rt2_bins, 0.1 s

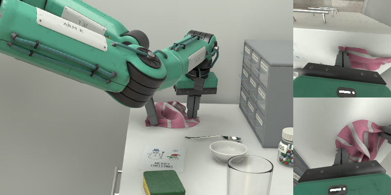R 791 -216 15, 14 18 -97, -81 58 -1, 2. L 671 -184 16, 18 -23 -96, 79 61 0, 2. Camera -222 -1052 440, 68 68 -28, 71 -70 2

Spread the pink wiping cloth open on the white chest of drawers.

0 129 128 134 129 129 126 245 129 130 135 129 127 128 255
